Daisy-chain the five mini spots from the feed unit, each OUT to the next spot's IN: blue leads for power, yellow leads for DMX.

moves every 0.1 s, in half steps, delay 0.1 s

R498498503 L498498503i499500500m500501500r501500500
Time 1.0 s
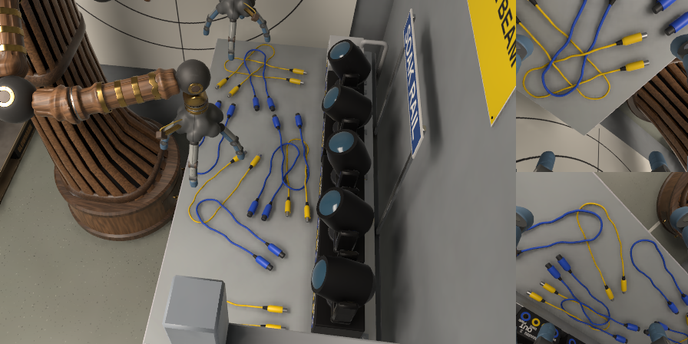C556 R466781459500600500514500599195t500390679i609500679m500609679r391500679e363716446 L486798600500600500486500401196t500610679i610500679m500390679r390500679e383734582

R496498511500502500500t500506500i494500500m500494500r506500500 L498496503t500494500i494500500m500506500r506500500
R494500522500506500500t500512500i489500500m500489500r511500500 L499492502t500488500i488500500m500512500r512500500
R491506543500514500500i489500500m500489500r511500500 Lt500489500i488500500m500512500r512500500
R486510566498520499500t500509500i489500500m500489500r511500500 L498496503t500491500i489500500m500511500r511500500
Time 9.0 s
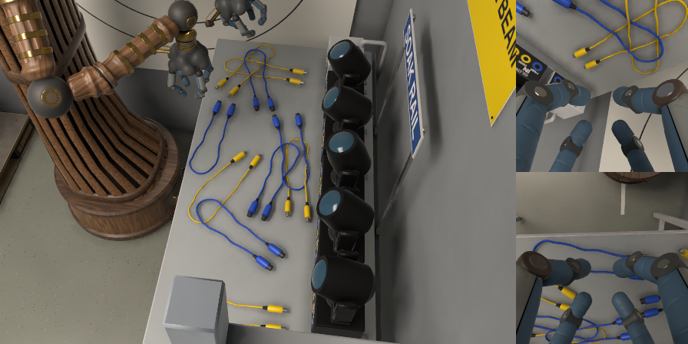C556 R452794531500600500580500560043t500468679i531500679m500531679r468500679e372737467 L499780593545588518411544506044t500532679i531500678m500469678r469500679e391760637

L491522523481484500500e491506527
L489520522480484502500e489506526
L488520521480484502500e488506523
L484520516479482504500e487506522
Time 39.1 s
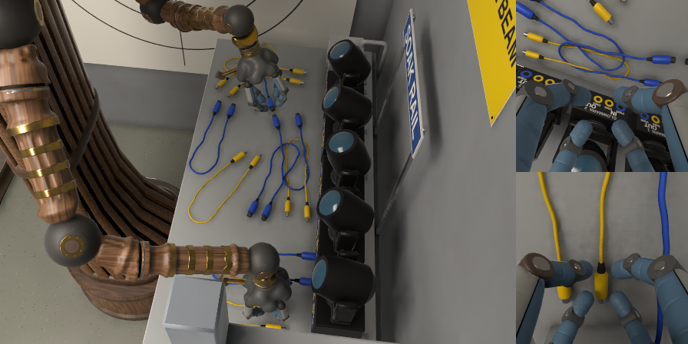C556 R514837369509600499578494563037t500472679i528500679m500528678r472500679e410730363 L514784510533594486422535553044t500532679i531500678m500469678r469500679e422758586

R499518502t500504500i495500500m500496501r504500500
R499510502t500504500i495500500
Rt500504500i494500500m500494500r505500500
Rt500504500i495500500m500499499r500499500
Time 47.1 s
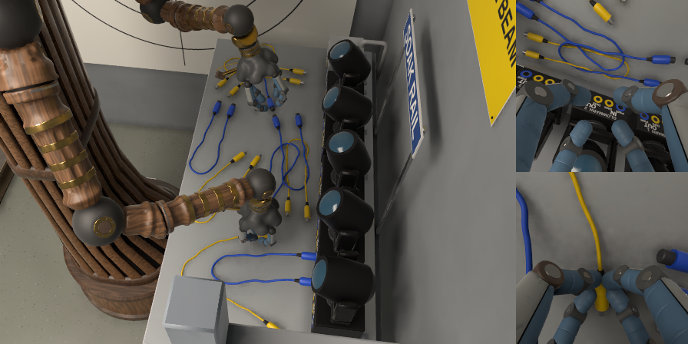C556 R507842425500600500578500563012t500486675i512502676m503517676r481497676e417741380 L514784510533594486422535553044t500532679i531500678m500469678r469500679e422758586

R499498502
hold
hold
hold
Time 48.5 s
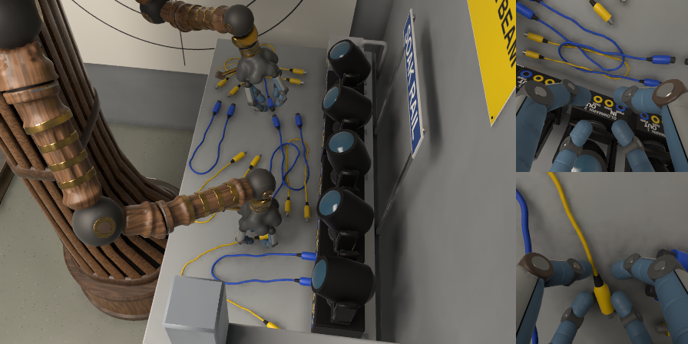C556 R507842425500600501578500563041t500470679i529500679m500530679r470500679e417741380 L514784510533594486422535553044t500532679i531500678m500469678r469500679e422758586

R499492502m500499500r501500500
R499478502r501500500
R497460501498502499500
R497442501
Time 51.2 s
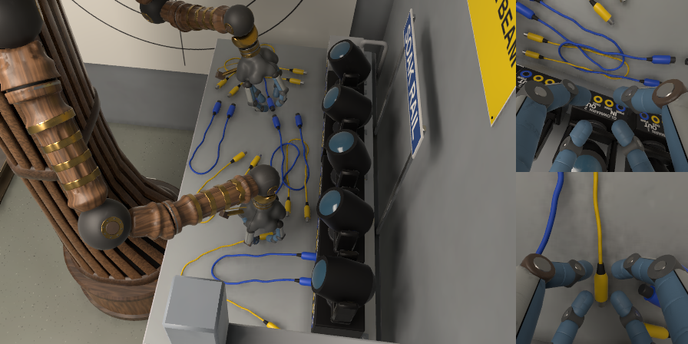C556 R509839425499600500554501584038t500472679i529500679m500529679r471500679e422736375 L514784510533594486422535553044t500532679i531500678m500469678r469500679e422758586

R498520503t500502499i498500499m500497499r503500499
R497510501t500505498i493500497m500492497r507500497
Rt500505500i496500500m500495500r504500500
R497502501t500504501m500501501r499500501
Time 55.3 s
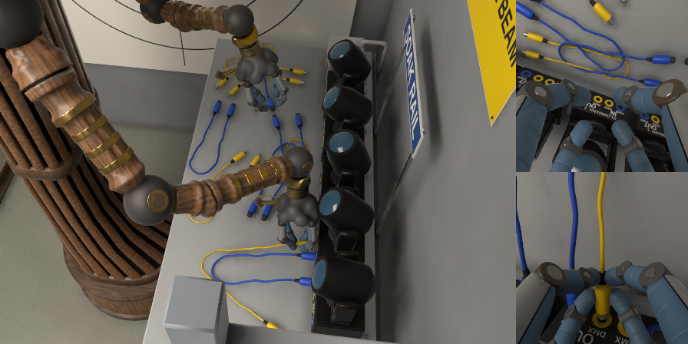C556 R535830413506593465579517559019t500484678i517501677m502523677r478499677e445731388 L514784510533594486422535553044t500532679i531500678m500469678r469500679e422758586

R505496499
Rt501509495m495489495r508506496
hold
hold
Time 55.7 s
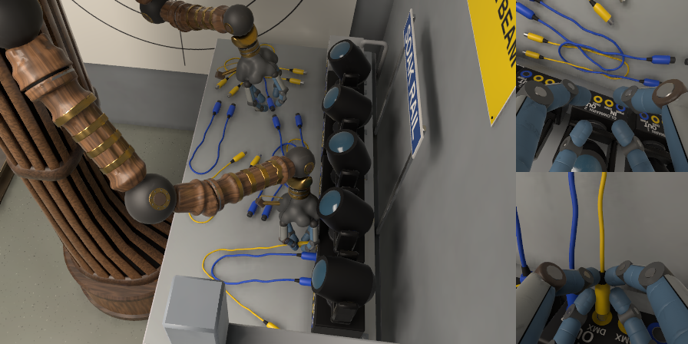C556 R536830412506593464578517560019t500484678i517500677m502522677r479499677e446731388 L514784510533594486422535553044t500532679i531500678m500469678r469500679e422758586

R502498501499498490500t501517489i477494485m495478487r520506489e493500491
R500498500498496480500t501527480i463495472m495464474r534505476
R498496499497494477500t501531477i459495466m495459469r539505471
R499494502497492477500t501530477i459494466m495460468
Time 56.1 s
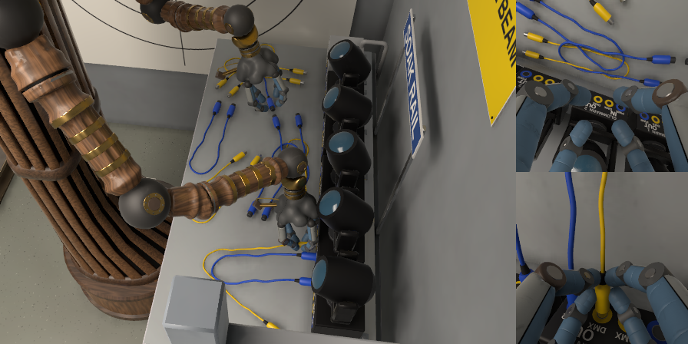C556 R537830412516592464578511561016t500486677i516501677m503521677r481498676e443731386 L514784510533594486422535553044t500532679i531500678m500469678r469500679e422758586

R501492503497492477500t501529478m492461470r534507474
R502492504498492480500t501529478i459492466m490465472r530511477
R508488502498496487500t501528478
R513484501t502528479i460490467r529512477
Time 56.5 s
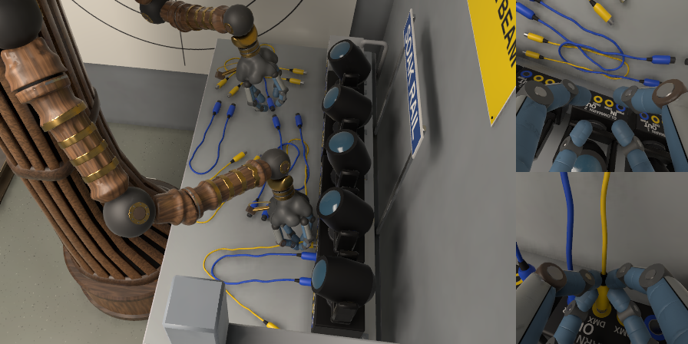C556 R537830413530588463575502566010t500487676i515503676m505517675r486495674e435734382 L514784510533594486422535553044t500532679i531500678m500469678r469500679e422758586

R516486500t502527480i461488468r529513477
R521484501i461496468m494464471r533505472
R524482498
R525484496
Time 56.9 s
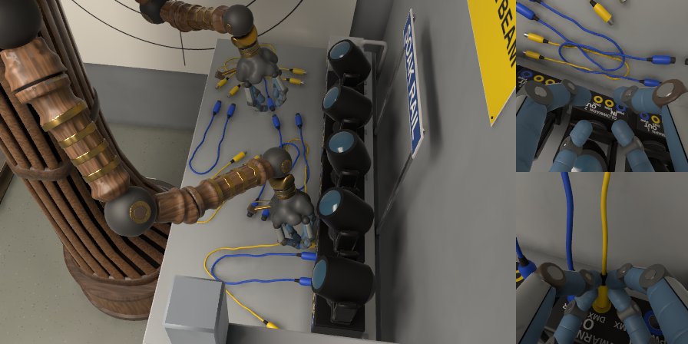C556 R538829413529588463576502565009t500487676i515504676m507516675r487494674e436734382 L514783510533594486422535553044t500532679i531500678m500469678r469500679e422758586

R525492496
R525494496
hold
hold
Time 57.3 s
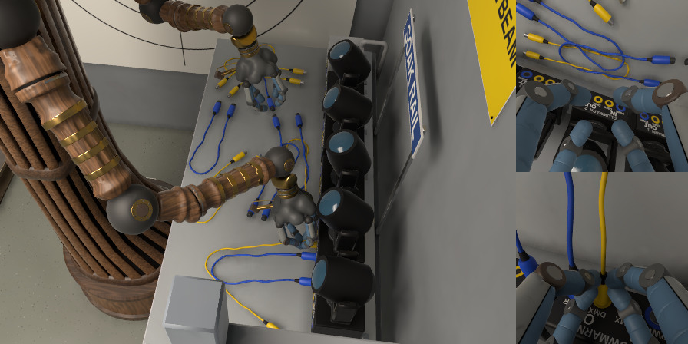C556 R539828413529588463576502565009t500486676i515502676m508515674r488492673e437733383 L514783510533593486423535553044t500532679i531500678m500469678r469500679e422758586

hold
R513494498t500515491i478499486m496482488r517504488
R504496500t500501500i499500500m500501500r500501500
R499498502t500499500i501500500r499500500
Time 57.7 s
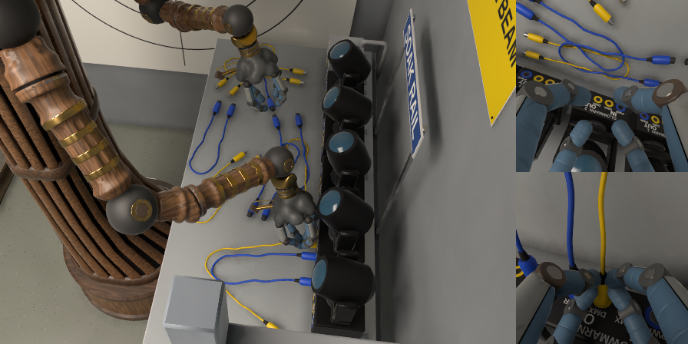C556 R539828413529588463576502565010t500486677i516502676m508515674r488492673e437733383 L514784510533594486422535553044t500532679i531500678m500469678r469500679e422758586

R496498502t500499499i501500500m500502500r498500500e497498493
R493500503t500500498i501501499m500503500r498500499
Rt500503499i498501499m500499500r501500499
R492492505t500496500i504500500m499505501r495501501
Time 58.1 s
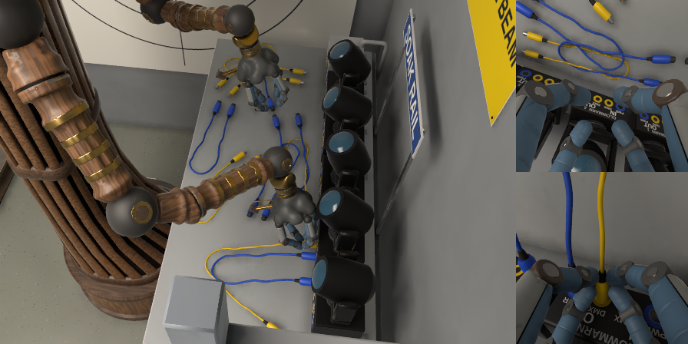C556 R539828413531588463575501566016t500482677i518502676m508517674r485492673e436733382 L515784510533594486422535553044t500532679i531500678m500469678r469500679e422758586

R486480508t500488501i511499501m496511503r489504503
R476464509507500500500t500485501i512498502m495511503r488505504
R463452504514500499500t500494501i506498502m495505503r493505504
R454450487522502502500t500499501i503499502m496503502r496504503
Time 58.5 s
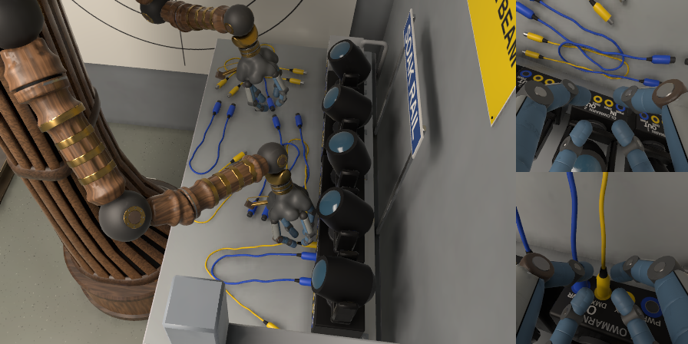C556 R535823414532589466575498566036t500471678i527501678m504527677r475496677e433733379 L514784510533594486422535553044t500532679i531500678m500469678r469500679e422758586

R452454464527508505500r498503502
R457472432528516507500e439488454
R466490405523524512500r499501500e453486462
R473500389522530513500r499500500e464488471
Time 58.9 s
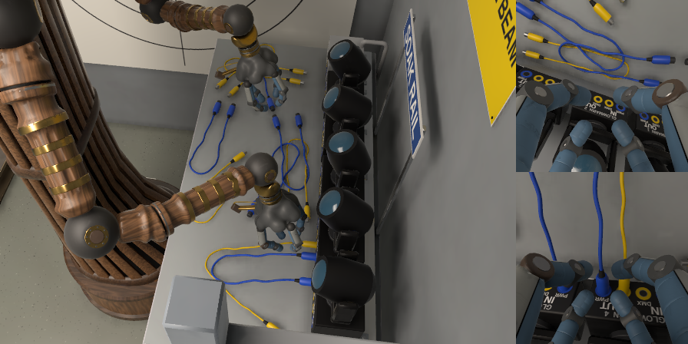C556 R525815404526595482581489558037t500472679i529500679m501528678r472500679e418732368 L514783510533593486422535553044t500532679i531500678m500469678r469500679e422758586

R473504386521532512500e469490477
R473504386517530510500
R472502388514530508500
R472504390509528505500
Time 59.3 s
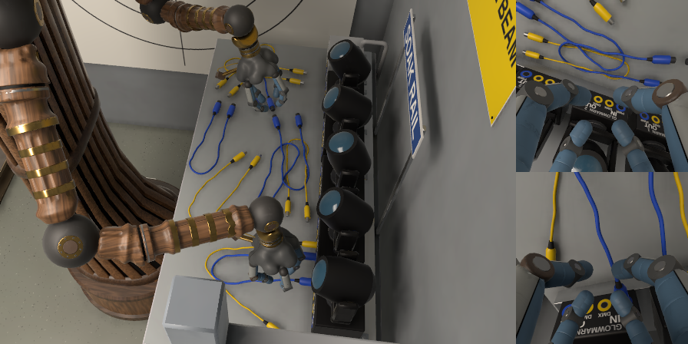C556 R520817379515599491593489535037t500472679i529500679m501528678r472500679e409730363 L514784510533594486422535553044t500532679i531500678m500469678r469500679e422758586

R474506399503526502500e482492487
R478506424500520500500e490492489
R486504452497514501500
R493500477
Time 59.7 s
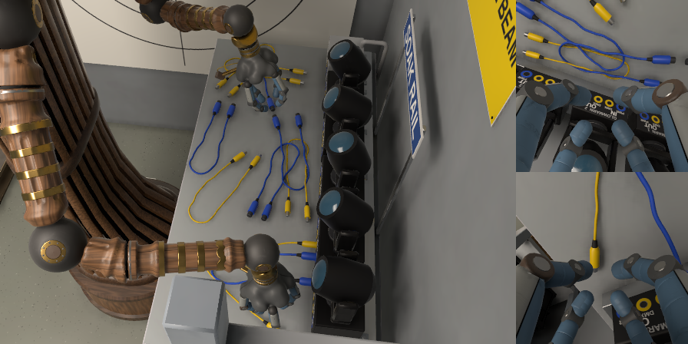C556 R515818359512599493598490518037t500472679i529500679m501528678r472500679e404728360 L514784510533594486422535553044t500532679i531500678m500469678r469500679e422758586

hold
R498498503500500500500
R498498503
hold
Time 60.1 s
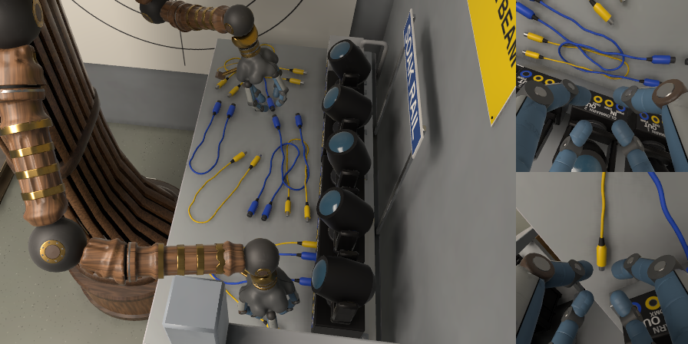C556 R514819357511599492598490516037t500472679i529500679m501528678r472500679e404728360 L514784510533594486422535553044t500532679i531500678m500469678r469500679e422758587

hold
hold
R498514503501500503500
R498534503503500507500
R499554502508500510500
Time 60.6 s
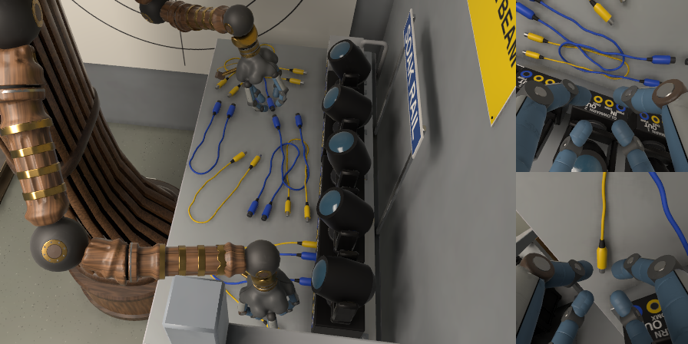C556 R514821357509599493598492516037t500472679i529500679m501528678r472500679e405728360 L514784510533594486422535553044t500532679i531500678m500469678r469500679e422758586

R499568502509502512500
R499568502507502511500
R498558503505500508500e544502519
R496544502e531502514
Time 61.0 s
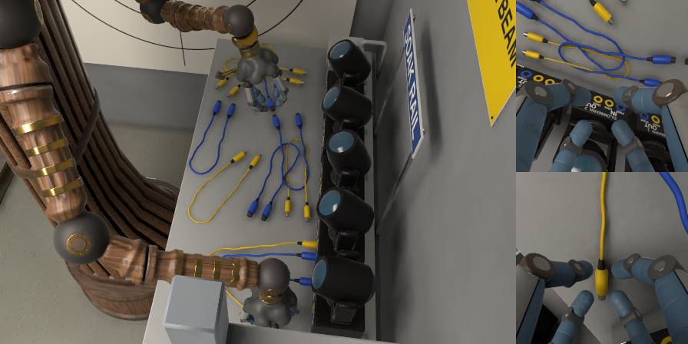C556 R514836357501600499599500515037t500472679i529500679m501528678r472500679e414730365 L514784510533594487422535553044t500532679i531500678m500469678r469500679e422758586

R497532501500500500500t500502500i497500500m499498500r503500500
R496520502t500505500i495500500m499496500r505500500
R496510502i494500500r505500500
R499502502t500505500i494500500m500496500r505500500
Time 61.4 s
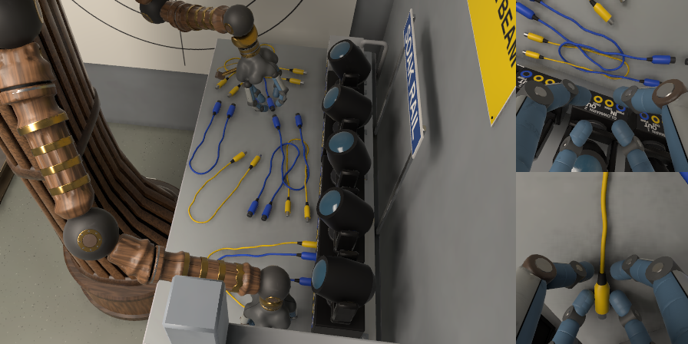C556 R514843357500600500599500515032t500475679i526500679m500526679r474500679e418731367 L514784510533594486422535553044t500532679i531500678m500469678r469500679e422758587

Rt500505500i495500500m500501500r500500499
Rt500505500i495500500r499500500
Rt500505500i494500500
Rt500505500
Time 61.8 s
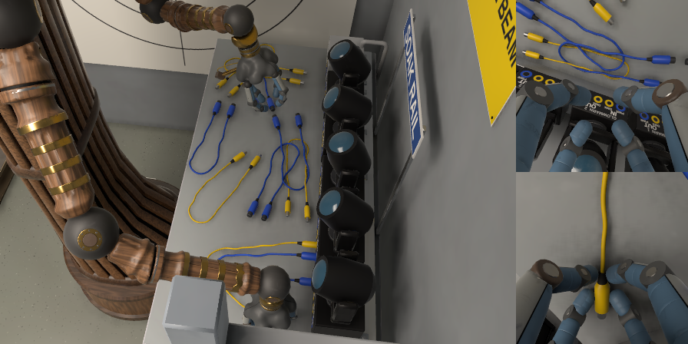C556 R514843357500600500599500515026t500481679i519500679m500526679r475499679e418731367 L514784510533594486422535553044t500532679i531500678m500469678r469500679e422758586

Rt500503500i500499500
Rt500503498i495499497m500494498r507501497
Rt500506496i489499494m500489495r512501495
Rt500509494i485499491m500485492r515500492
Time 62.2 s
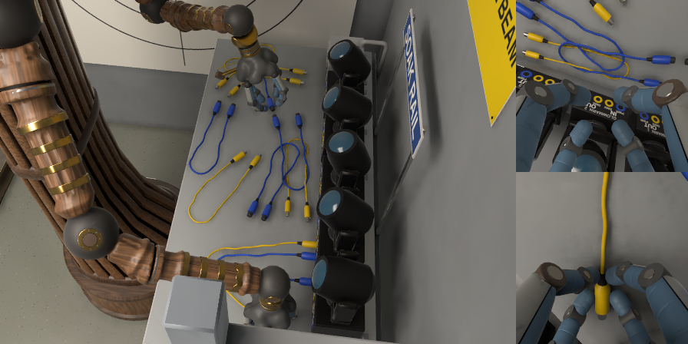C556 R514843357500600500599500515023t500483679i518501679m500526678r476500679e418731367 L514784510533594486422535553044t500532679i531500678m500469678r469500679e422758586

Rm499487494r513500494
Ri486498492m498489495r512501494
R496496502i487498493m498490495r511503494
R496486502
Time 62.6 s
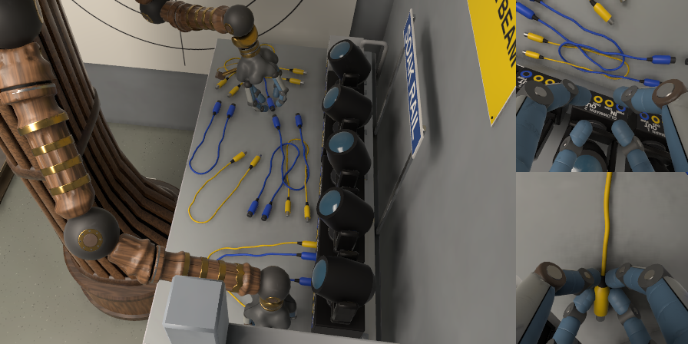C556 R514843357500600500599500515017t500485677i516502677m502521676r480497677e418731367 L514784510533594486422535553044t500532679i531500678m500469678r469500679e422758586

R498474503
R503452511501492498500
R506434522503484495500
R510430538511470490500e478486475
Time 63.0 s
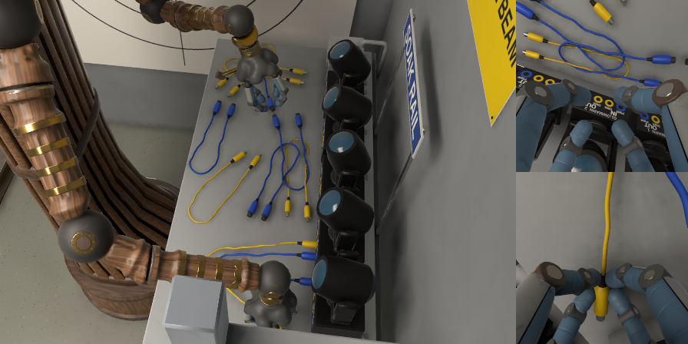C556 R515836359501600500598499519016t500485677i516503677m502521676r480497676e416730366 L514784510533594486422535553044t500532679i531500678m500469678r469500679e422758586

R515440553518456485500e480486479
R519462558527452481500e491494492
R523488555535454481500e507502504
R527508541530466485500e527504514
